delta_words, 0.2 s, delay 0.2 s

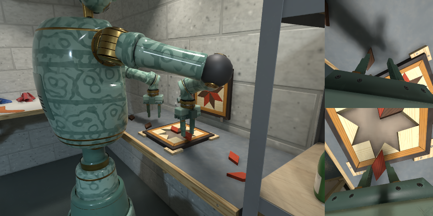R 105 351 853, 0 100 0, 84 0 54, 38. L -56 355 1137, 1 100 -1, 98 -1 -20, 50. Base. Camera 1275, -1 26 96, 100 2 0

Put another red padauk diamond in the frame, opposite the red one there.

R left 23 down 7 away 52 ccw 2 close 2 L left 75 down 1 away 63 cw 1 tipleft 1 B500500500
